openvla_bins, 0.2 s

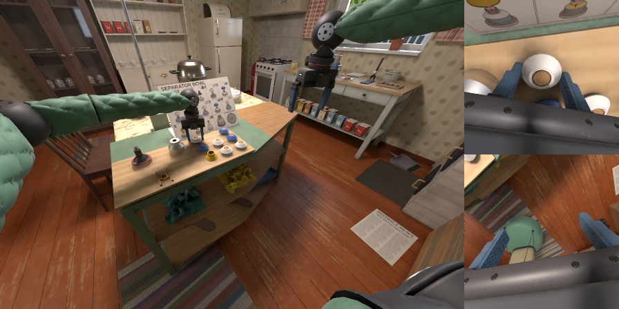R 264 -168 547, 0 79 62, 97 -14 18, 110. L -194 -87 830, 0 79 62, 97 -14 18, 59. Camera 1260, 0 -79 -62

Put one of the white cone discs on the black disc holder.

128 128 128 128 128 128 255 128 123 124 128 128 128 128
